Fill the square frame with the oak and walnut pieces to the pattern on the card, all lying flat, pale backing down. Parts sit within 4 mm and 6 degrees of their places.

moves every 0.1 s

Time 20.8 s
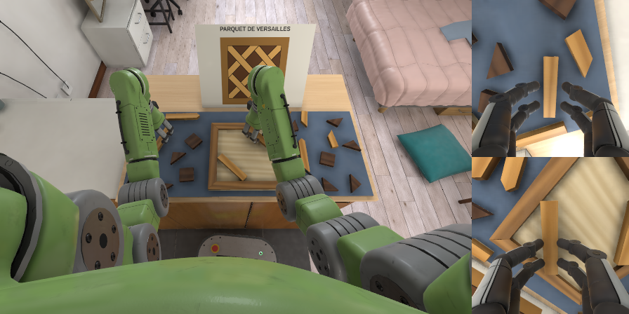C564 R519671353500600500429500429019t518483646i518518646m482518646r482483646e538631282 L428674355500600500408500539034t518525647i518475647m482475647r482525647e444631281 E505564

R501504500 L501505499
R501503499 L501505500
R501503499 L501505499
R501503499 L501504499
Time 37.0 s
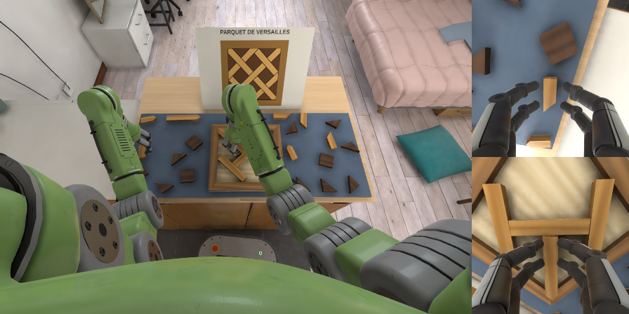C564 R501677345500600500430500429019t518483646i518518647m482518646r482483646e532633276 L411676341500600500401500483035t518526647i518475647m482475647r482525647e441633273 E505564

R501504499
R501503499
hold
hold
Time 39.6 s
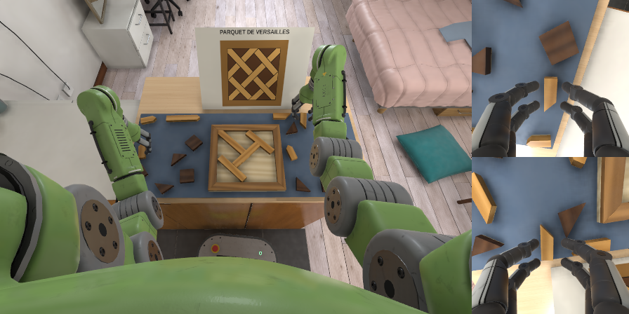C564 R567676379500600499401500515034t518475646i518525647m482525647r482475647e557617303 L410676341500600500401500483035t518526647i518475647m482475647r482525647e440633272 E505564

hold
hold
hold
hold
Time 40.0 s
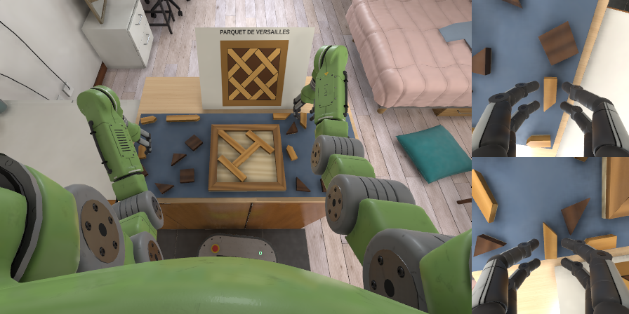C564 R568676379500600500401500517034t518475646i518525647m482525647r482475647e557617303 L411676341500600500401500483035t518526647i518475647m482475647r482525647e440633272 E505564

hold
R500503499
R500506499
R500509499
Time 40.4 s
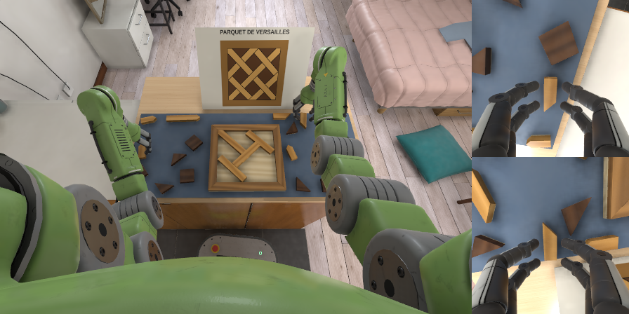C564 R568678380500600500401500516034t518475646i518525647m482525647r482475647e557617303 L410676341500600500401500483035t518526647i518475647m482475647r482525647e440633272 E505564

R500509498
R500508498
R500505499
R501502499
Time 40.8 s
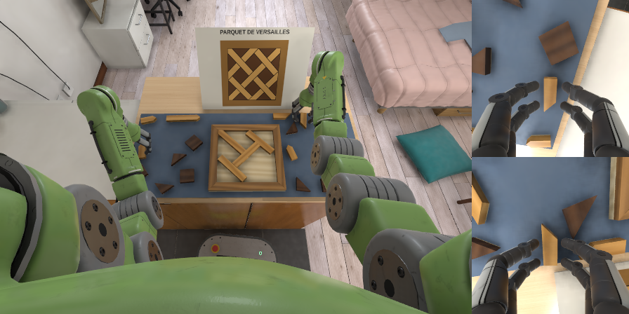C564 R568681380500600500401500516034t518475646i518525647m482525647r482475647e557617303 L410676341500600500401500483035t518526647i518475647m482475647r482525647e440633272 E505564

hold
hold
hold
Rt500505500i500495500m500495500r500505500
hold
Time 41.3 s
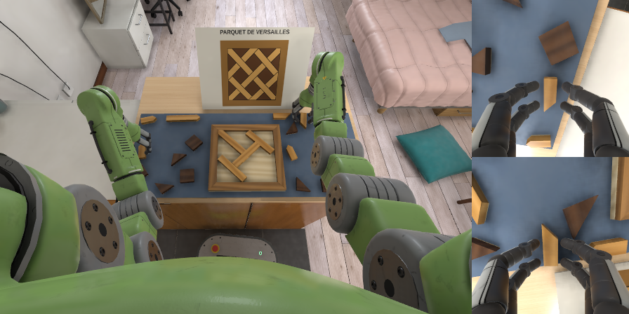C564 R568681379500600500401500516030t518478646i518523647m482523647r482477647e557617303 L410676341500600500401500483035t518526647i518475647m482475647r482525647e440633272 E505564

Ri500495500m500495500r500505500
Rt500505500i500494500m500495500r500505500
Ri500495500m500495500r500505500
Rt500502500i500498500m500495500r500505500
Rt500502499i500495498m500496498r500504498
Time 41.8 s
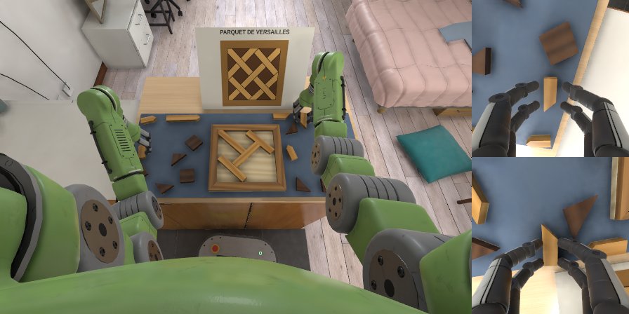C564 R568681380500600500401500516022t518481647i518519647m482519647r482481647e557617303 L410676341500600500401500483035t518526647i518475647m482475647r482525647e440633272 E505564

Rt500506497i500490496m500491496r500509496
Rt500509496i500485494m500487494r500514494
Rt500510496m500487495
R500495499t500509497i500487495
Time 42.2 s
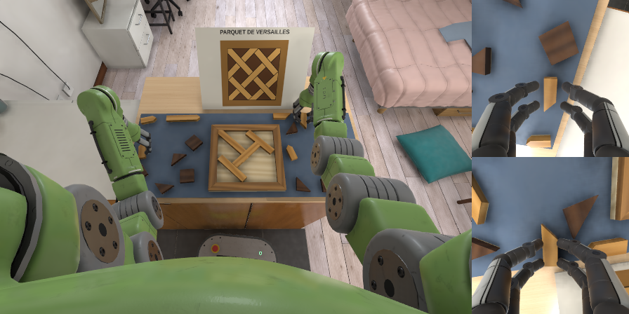C564 R568681379500600500401500516019t518482646i518518646m482518646r482482646e557617303 L410676341500600500401500483035t518526647i518475647m482475647r482525647e440633272 E505564

R500487499m500488496
R495480496500501500500
R486477492500503500500
R473480486500506500500
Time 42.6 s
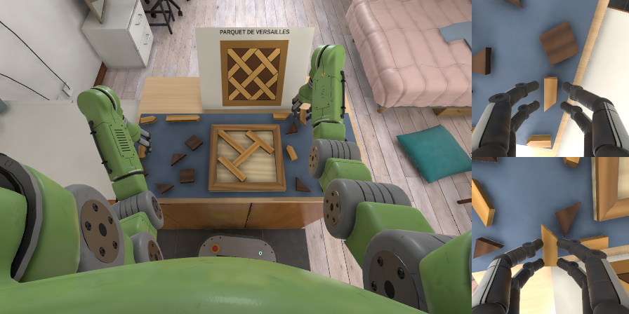C564 R564673378500600500402500519019t518482646i518518646m482518646r482482646e556618301 L410676341500600500401500483035t518526647i518475647m482475647r482525647e440633272 E505564

R460487480500509500500
R450494476499511500500
R445498474499512501500
R442500472499513501500
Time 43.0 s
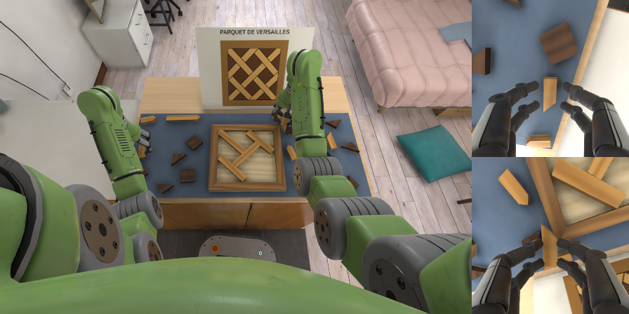C564 R543671368500600501406500535019t518482646i518518646m482518646r482482646e548625294 L411676341500600500401500483035t518526647i518475647m482475647r482525647e441633272 E505564

R441501472499514500500
R441500472499513500500
R442500472500513501500
R442500472500513501500
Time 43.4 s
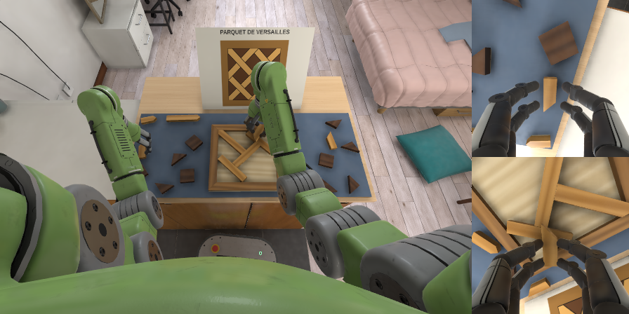C564 R518671357500600501415500553019t518482646i518518646m482518646r482482646e538630286 L411676341500600500401500483035t518526647i518475647m482475647r482525647e441633273 E505564

R442500471499513500500
R445499473499513501500
R450499475500512501500
R459502479500509501500
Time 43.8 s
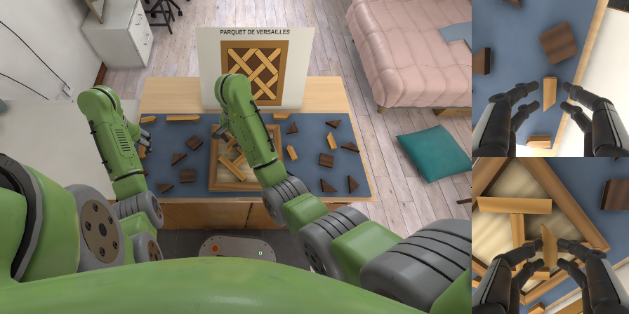C564 R495671346501600501426500567019t518482646i518518646m482518646r482482646e529631281 L411676341500600500401500483035t518526647i518475647m482475647r482525647e441633273 E505564

R470505485500506501500
R483505491499504501500
R494502496
hold
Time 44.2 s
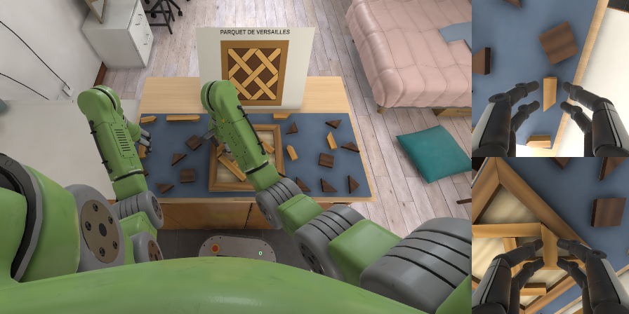C564 R488673344500600500429500571019t518482646i518518646m482518646r482482646e526631280 L411676341500600500401500483035t518526647i518475647m482475647r482525647e441633273 E505564

hold
hold
hold
R501500499 L501500499
R501501499 L501503499
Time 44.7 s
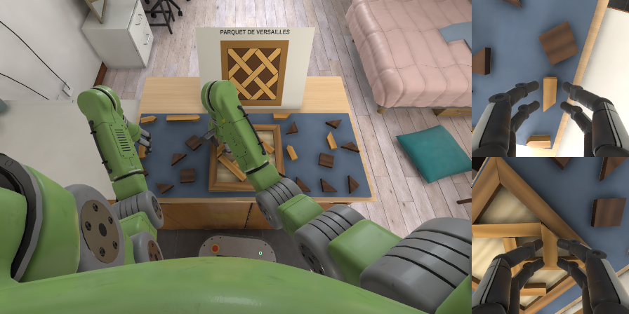C564 R489673344500600500429500571019t518482646i518518646m482518646r482482646e526632279 L411676341500600500401500483035t518526647i518475647m482475647r482525647e441633273 E505564

R501502499 L501504500
R501502499501500500500 L501504500
R500502499 L501505499
R500502499 L501505499
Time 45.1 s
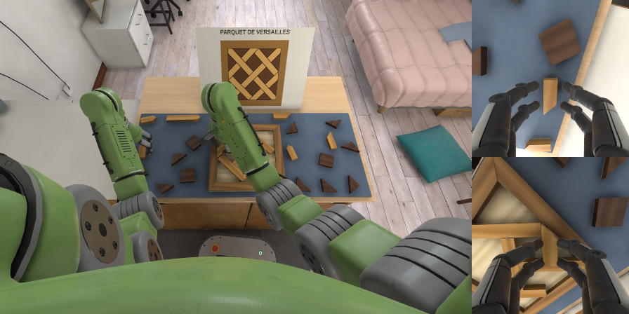C564 R488675343500600500429500571019t518482646i518518646m482518646r482482646e526632279 L411679341500600500401500483035t518526647i518475647m482475647r482525647e441633272 E505564

R501502499 L501504499
R502503499 L501504499
R503503499 L501504499
R502502499 L501502499
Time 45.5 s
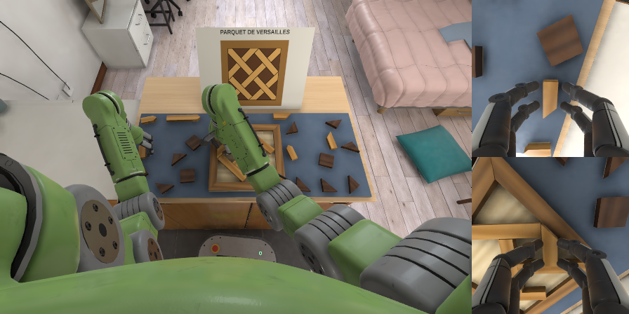C564 R489676344500600500429500571019t518482646i518518646m482518646r482482646e526632279 L411681342500600500402500483035t518526647i518475647m482475647r482525647e441634272 E505564

hold
R500500499
R500501499
hold
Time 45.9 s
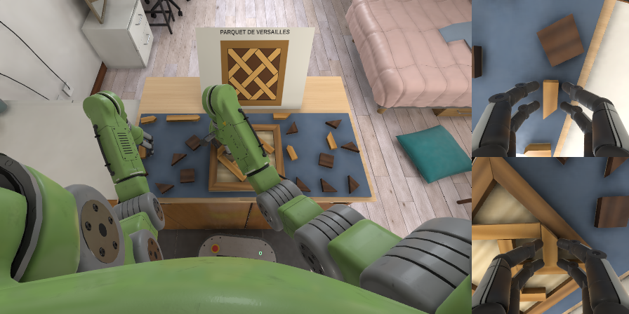C564 R489677344500600500429500571019t518482646i518518646m482518646r482482646e526632279 L411681342500600500401500483035t518526647i518475647m482475647r482525647e441634272 E505564

R501500499
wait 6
Rt500505498i500493498m500494498r500507498 Lt500494500i500506500m500506500r500495500
R501498499t500499500i500499500m500499500r500501500
Ri500501500m500501500r500499500 Lt500494500i500506500m500506500r500495500
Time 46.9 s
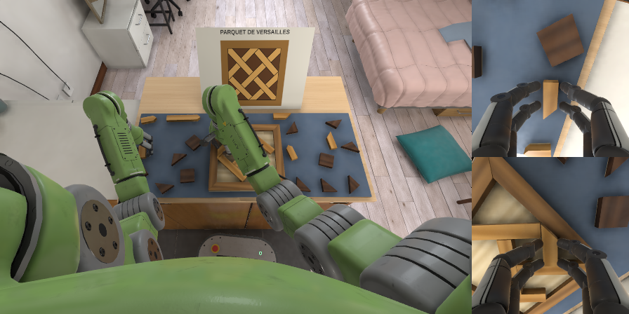C564 R489677344500600500429500571021t518481646i518518647m482518646r482482646e526632279 L411681342500600500401500483027t518521647i518478647m482479647r482522647e441634272 E505564

R501497499t500498500i500502500m500501500r500498500 Lt500494500i500506500m500506500r500495500
R501495499t500498500i500502500m500502500r500498500 Lt500494500i500506500m500506500r500495500
R502492499t500497500i500503500m500503500r500497500 Lt500499499i500501499m500501499r500495500
R510489498500499500500t500492500i500509500m500508500r500492500 Lt500496498i500507498m500506498r500495499
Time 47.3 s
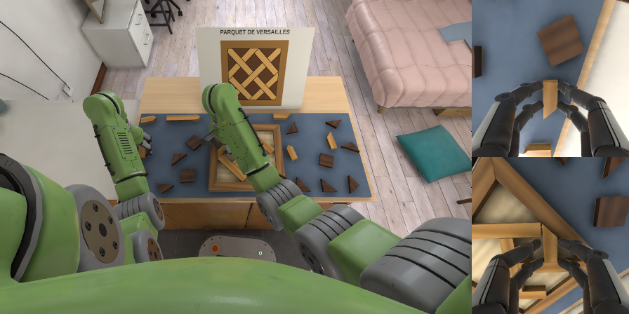C564 R489675344500600500429500571026t518479646i518521647m482521646r482479647e526632279 L411681342500600500401500483021t518518648i518481648m482481648r482519647e441634272 E505564

R519488497500497500500t500487500i500514500m500514500r500487500 L501498499t500492496i500512495m500511495r500491496
R531492495500495500500t500486500i500515500m500515500r500485500 L501491499t500489496i500516494m500516494r500487494
R542497494500494500500 L503483499500501500500
R549500493499493500500 L512478501500504500500m500514495
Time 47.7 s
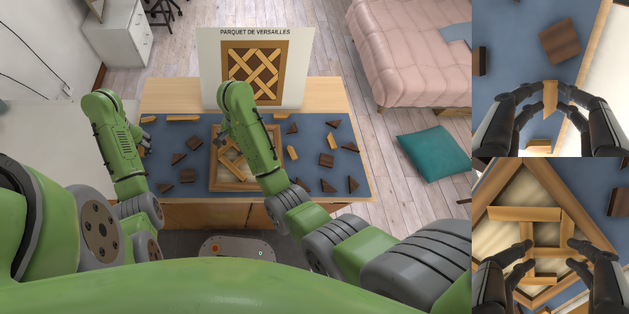C564 R501672342500600501425499566055t518464646i518535647m482535646r482465647e532634275 L411678341500600500401500483019t518517647i518482647m482483646r482518646e441633272 E505564

R552500493499493499500 L524477503500507500500
R554500493500493499500 L539484506500511500500r500488496
R554500493500492499500 L551491508500515500500
R554500494500492499500 L561497510500518500500
